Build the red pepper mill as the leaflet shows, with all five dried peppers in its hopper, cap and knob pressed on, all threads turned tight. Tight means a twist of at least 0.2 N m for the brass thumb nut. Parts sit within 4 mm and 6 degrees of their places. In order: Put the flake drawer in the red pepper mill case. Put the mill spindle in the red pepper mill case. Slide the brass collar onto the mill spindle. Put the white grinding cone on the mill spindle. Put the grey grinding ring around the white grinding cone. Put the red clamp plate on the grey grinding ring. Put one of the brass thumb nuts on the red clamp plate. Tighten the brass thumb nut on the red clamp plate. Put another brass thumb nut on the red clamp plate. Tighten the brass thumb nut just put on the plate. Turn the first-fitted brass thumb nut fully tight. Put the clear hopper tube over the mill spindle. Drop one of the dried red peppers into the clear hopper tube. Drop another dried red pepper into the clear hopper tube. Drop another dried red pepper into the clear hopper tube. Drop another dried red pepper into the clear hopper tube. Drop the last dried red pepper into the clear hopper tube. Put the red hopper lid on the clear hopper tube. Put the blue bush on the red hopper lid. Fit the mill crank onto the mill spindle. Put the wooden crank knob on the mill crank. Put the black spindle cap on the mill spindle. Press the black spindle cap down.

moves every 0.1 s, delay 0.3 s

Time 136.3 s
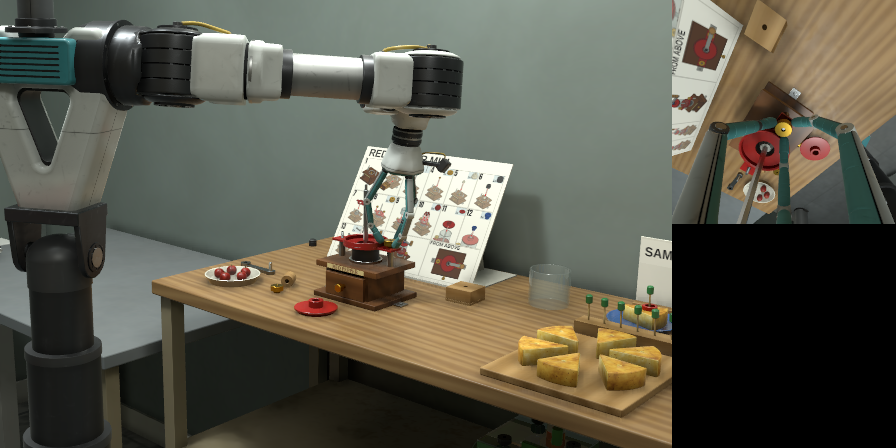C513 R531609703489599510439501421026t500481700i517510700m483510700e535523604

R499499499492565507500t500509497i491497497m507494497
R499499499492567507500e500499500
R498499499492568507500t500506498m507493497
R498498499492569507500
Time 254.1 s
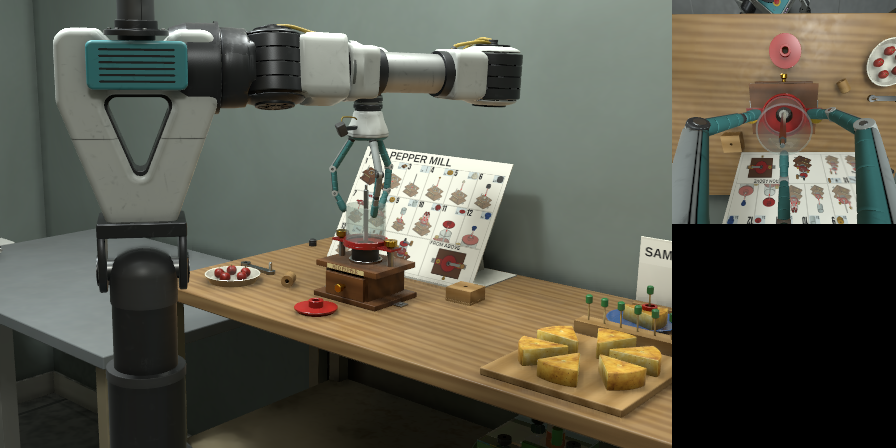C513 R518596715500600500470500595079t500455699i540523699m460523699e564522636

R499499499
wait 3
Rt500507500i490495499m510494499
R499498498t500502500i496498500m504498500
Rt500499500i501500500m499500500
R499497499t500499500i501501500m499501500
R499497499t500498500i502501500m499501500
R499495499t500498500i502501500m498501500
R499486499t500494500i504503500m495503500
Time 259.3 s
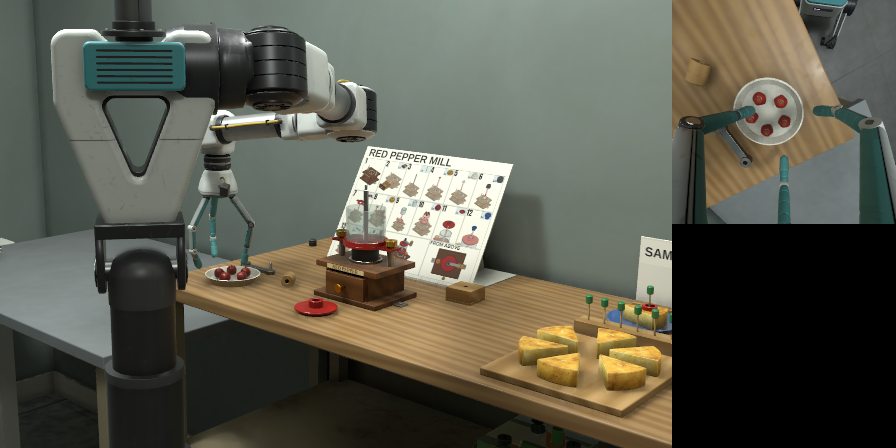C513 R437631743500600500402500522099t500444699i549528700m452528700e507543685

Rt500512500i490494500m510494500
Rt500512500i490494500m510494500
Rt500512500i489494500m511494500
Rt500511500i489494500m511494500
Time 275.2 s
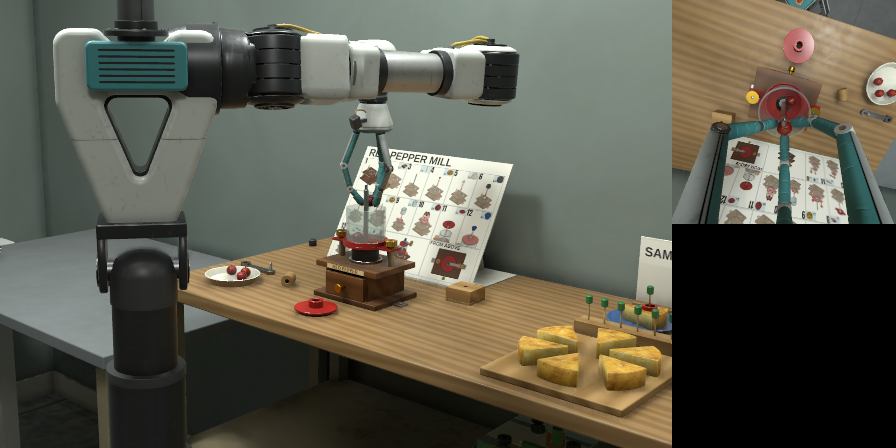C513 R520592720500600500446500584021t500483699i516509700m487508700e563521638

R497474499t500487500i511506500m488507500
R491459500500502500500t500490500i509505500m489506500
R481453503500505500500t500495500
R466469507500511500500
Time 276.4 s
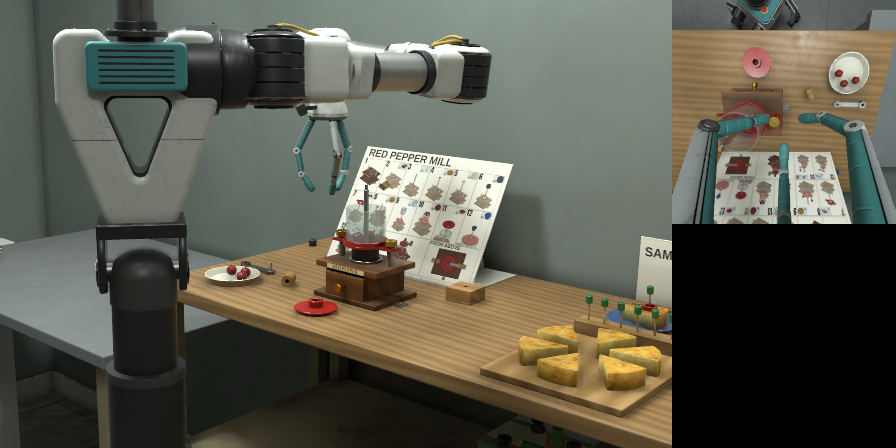C513 R495588726500600500472500596050t500469699i527516700m473516700e554522654

R444541512501517500500e467518530
R445541511500518500500
R445541512501518501500
R446542511501517501500
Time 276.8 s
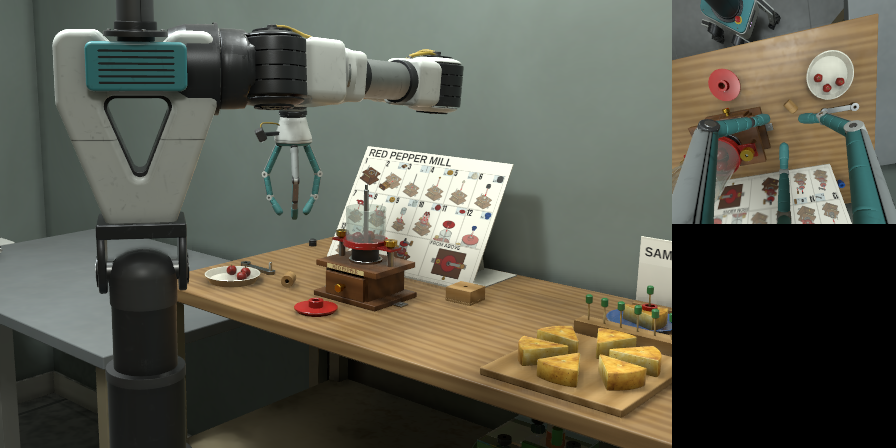C513 R477602730500600500491500600050t500469699i527516700m473516700e544528665

R449542510501516501500
R460540508501512500500
R473536505501508500500
R485528502501505500500
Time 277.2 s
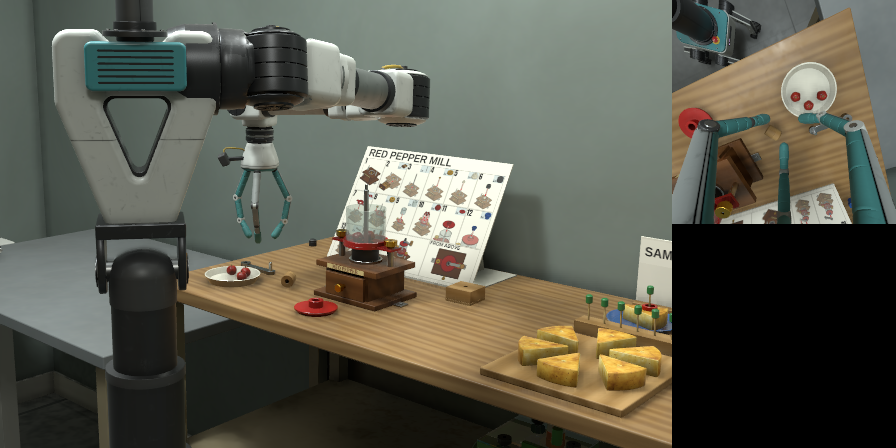C513 R459617735500600500511500599050t500469699i527516700m473516700e531535675

R493518500
R498510499
R499505499
hold
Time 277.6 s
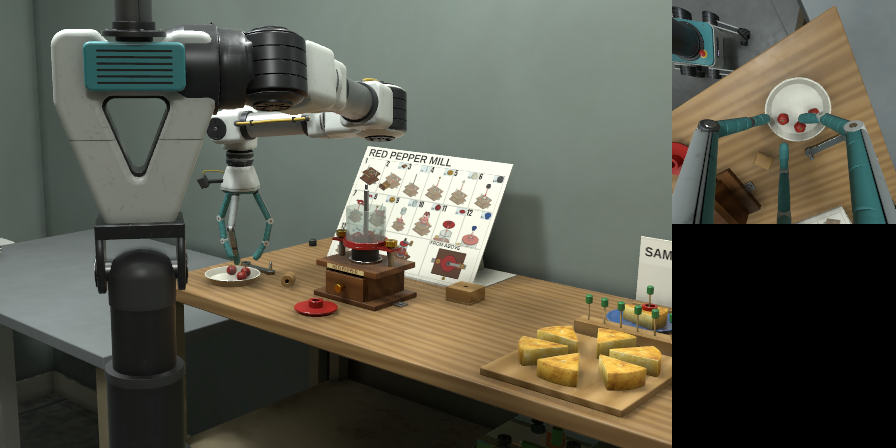C513 R450629737500600500521500598050t500469699i527516700m473516700e521542680

hold
hold
hold
R500507497t500505500i495497500m505497500e500500500
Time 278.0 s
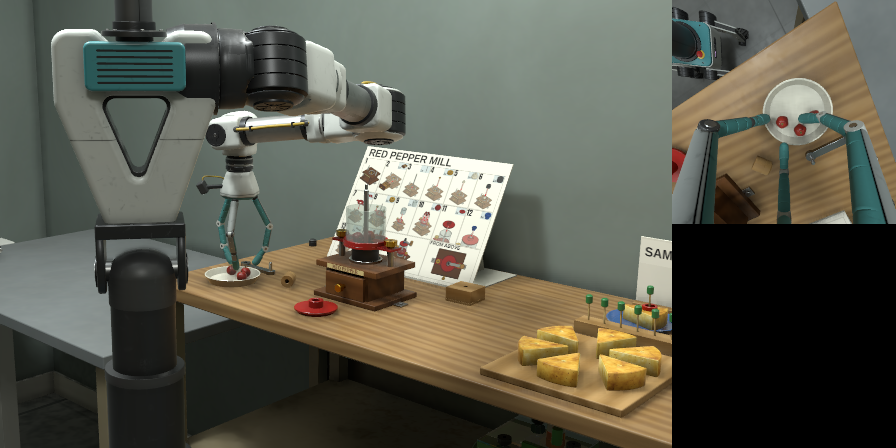C513 R450631737500600500521500598050t500469699i527516700m473516700e521544679

R500514496
R500518497t500505500m505497500
R500516498t500505500i495497500m505497500
R500513499t500502500i497498499m503498499
R499508499t500506499i491495498m508495498
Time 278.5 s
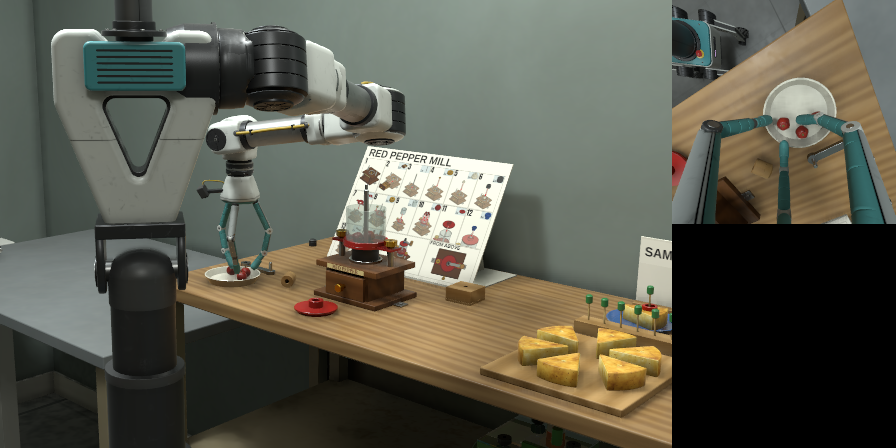C513 R450634736500600500521500598040t500474699i523514700m477513700e520544679

R499504499t500501500i498499500m502499500
Rt500505499i495497499m506497499
Rt500499501i503502501m497502501
R499499498
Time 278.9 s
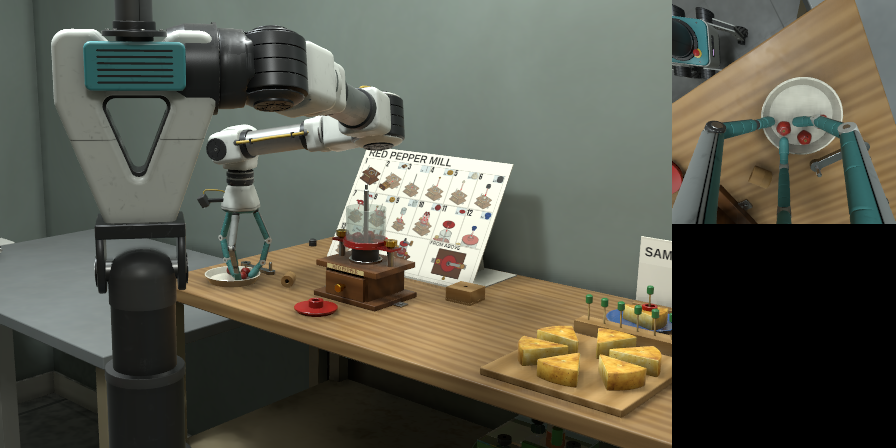C513 R450638736500600500521500598027t500479699i517510698m483510698e520546679

hold
Rt500499500
Rt500505500i495497500m505497500
Ri491495500m509495500
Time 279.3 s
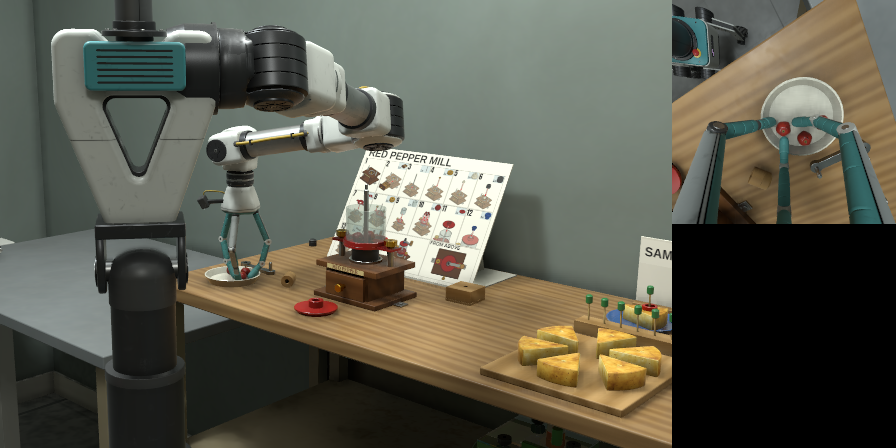C513 R450639736500600500521500598029t500479700i518511699m482511699e520546679

Rt500505500i496497500m504497500
Rt500501500
Rt500506498i495497498m505497498
Rt500509497i489494496m511494496
Rt500512496i486492494m514492494
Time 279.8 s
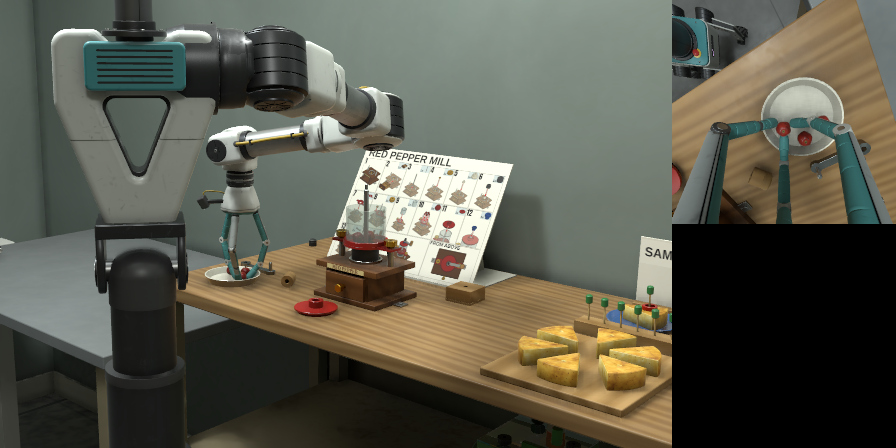C513 R450639736500600500521500598021t500482700i514508700m486508700e520546679

hold
R500492499
R502480498i487492495
R510466495
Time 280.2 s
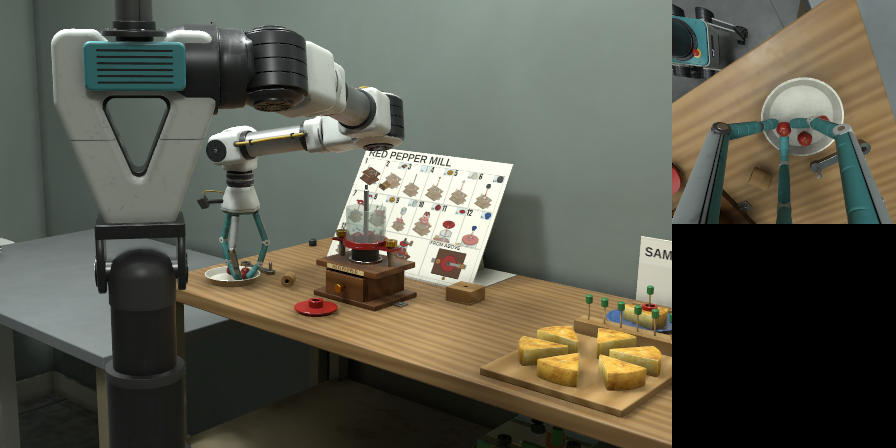C513 R450639736500600500521500598018t500484699i513508699m487508699e520546679

R522456490
R534450485
R541449482499500500500e541471479
R543448481e541471476
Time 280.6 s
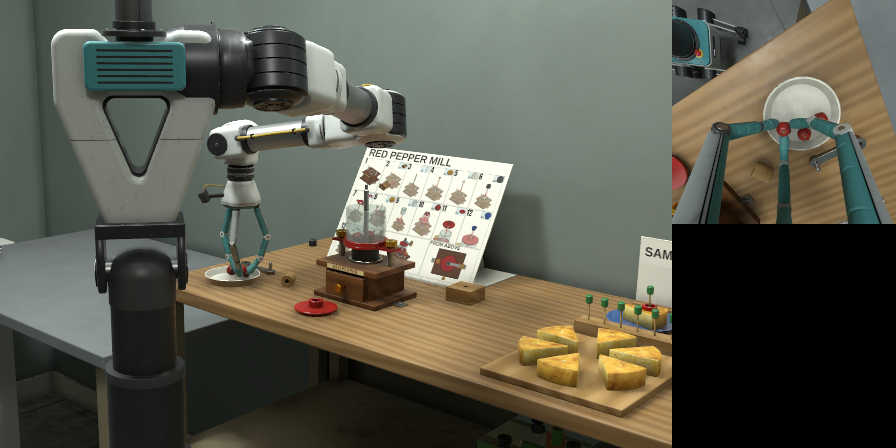C513 R451634736500600500521500598017t500484699i513508699m488508699e522544679

R544448481
R543448480
R543448480
R543448481
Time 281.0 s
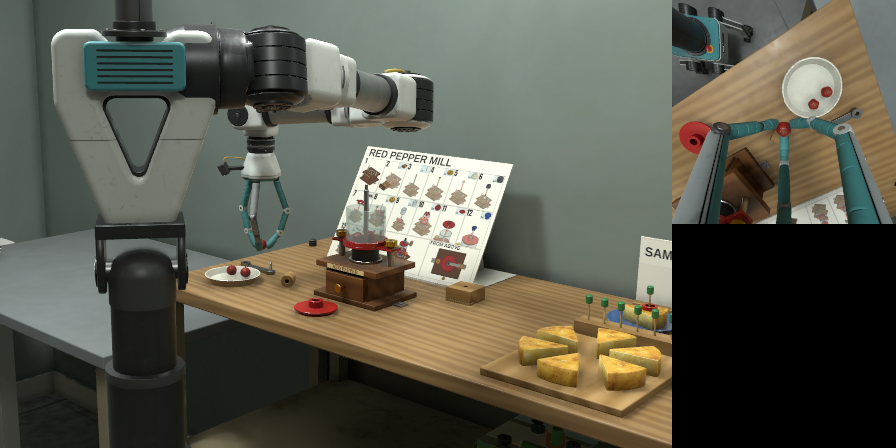C513 R464617731500600501521499598017t500484699i513508699m488508699e534535672

R543448481
R543448481
R543449481
R544449481
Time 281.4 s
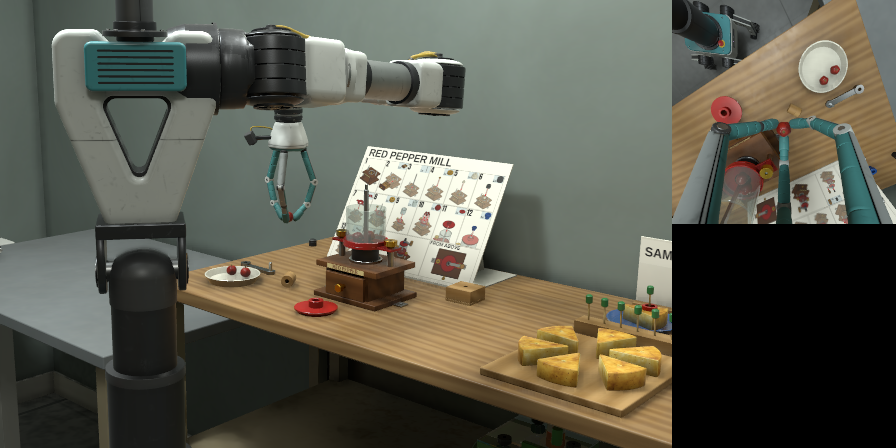C513 R479601725500600500521500598017t500484699i513508699m488508699e546528663

R544449481
R544449481
R545450480
R544467480
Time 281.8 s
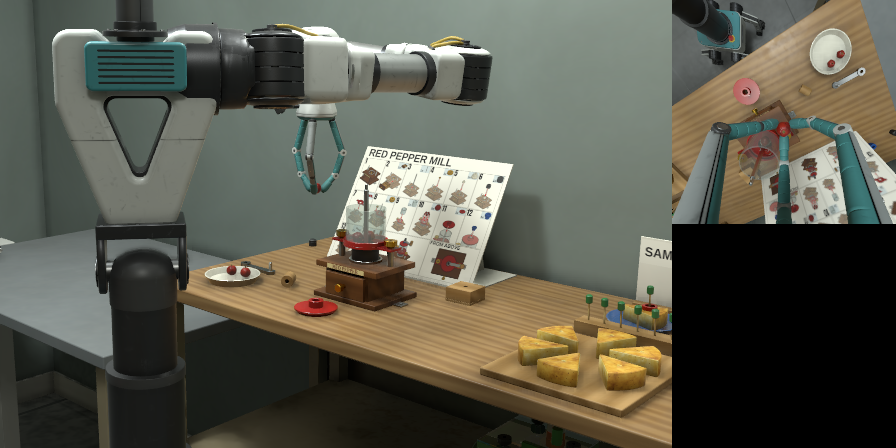C513 R493584719500600500521500598017t500484699i513508699m488508699e555522652

R540495482
R530525486
R518548491
R507555495
